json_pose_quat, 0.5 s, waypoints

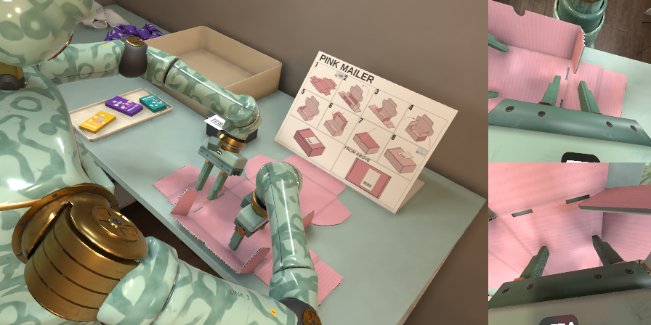R 469 -102 17, -4 26 -96, -99 -14 0, 84. L 450 44 50, -50 -6 -86, -13 99 1, 35. Base. Camera 9 -545 733, 54 57 -62, 78 -62 10
{"right": {"position": [0.469, -0.102, 0.017], "rotation": [0.087, -0.750, 0.648, 0.101], "gripper": 0.084}, "left": {"position": [0.450, 0.044, 0.050], "rotation": [0.262, 0.065, -0.963, 0.014], "gripper": 0.035}, "base": [0.000, 0.000, 0.000]}

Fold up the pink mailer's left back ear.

{"right": {"position": [0.468, -0.102, 0.006], "rotation": [0.085, -0.750, 0.648, 0.101]}, "left": {"position": [0.495, 0.086, 0.064], "rotation": [0.104, 0.067, -0.992, 0.006], "gripper": 0.027}}
